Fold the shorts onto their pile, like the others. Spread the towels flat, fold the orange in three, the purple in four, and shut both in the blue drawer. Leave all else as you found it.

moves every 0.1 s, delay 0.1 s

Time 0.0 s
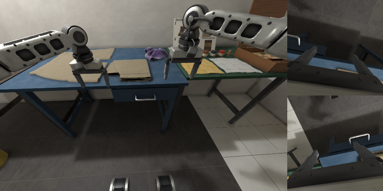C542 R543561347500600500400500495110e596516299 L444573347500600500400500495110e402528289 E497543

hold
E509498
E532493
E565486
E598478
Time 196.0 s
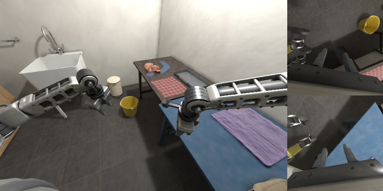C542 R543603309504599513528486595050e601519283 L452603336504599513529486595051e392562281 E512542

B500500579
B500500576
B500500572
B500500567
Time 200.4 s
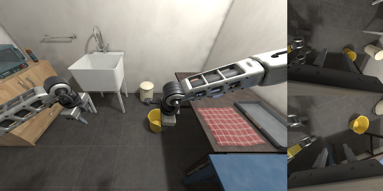C542 R527603315501599514508486599050e591519299 L432603323501599514508486599051e386562261 E500542

B571500501
B569500500
B567500500
B563500501
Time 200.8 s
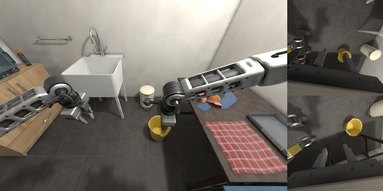C542 R527603315501599514508486599050e591519299 L432604323501599514508486599051e386562261 E500542

B559500501
B555500501
B550500500
B544500500
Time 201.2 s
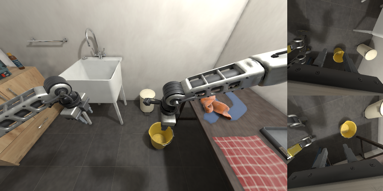C542 R527603315501599514508486599050e591519296 L432603323501599514508486599051e386562258 E500542

B537500500
B530500501
B523500501
B516500500
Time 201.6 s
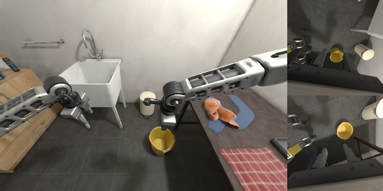C542 R527604315501599514508486599050e591519299 L432604323501599514508486599051e386562261 E500542

B508500500
B503500498
B502500492
B504500483
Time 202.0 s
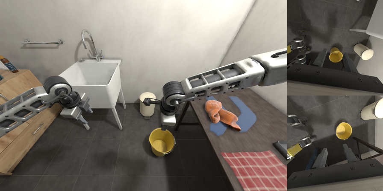C542 R527603315501599514508486599050e591519299 L432603324502599514508486599051e386563262 E500542

B506500474
L501500501 B508500466
R501500500 B511500458
B513500450
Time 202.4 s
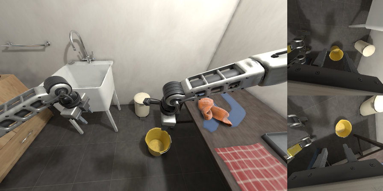C542 R527603315501599514508486599050e591519299 L432603324502599514508486599051e386563262 E500542

B514499442
B515499436
L501500500 B517499431
B518499427
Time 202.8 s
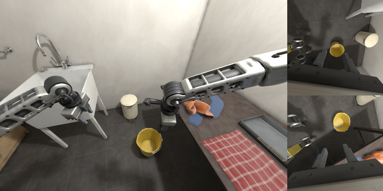C542 R527603315501599514508486599050e591519299 L432603324501599514508486599051e386563262 E500542

B518498423
R501500500 B519498420
L501499500 B520499419
B520499418
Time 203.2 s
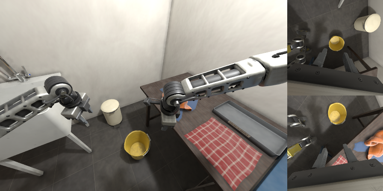C542 R527603315501599514508486599050e591519299 L432603324501599514508486599051e386563262 E500542

B519498418
B519498419
R501500499 B519499421
B518499424
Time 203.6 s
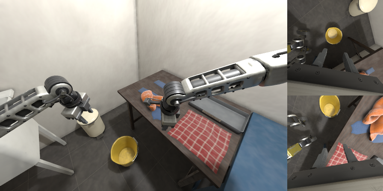C542 R527603315501599514508486599050e589519300 L432603324501599514508486599051e385563257 E500542

B517499428
B516499434
R500500500 B515499439
R499500500 B513499446
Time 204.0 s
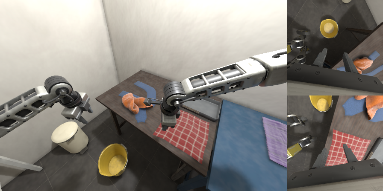C542 R527603315501599514508486599050e592519299 L432603324501599514508486599051e386563262 E500542

L500500499 B511500453
B509500461
L499500499 B508500469
R499500500 B506500477
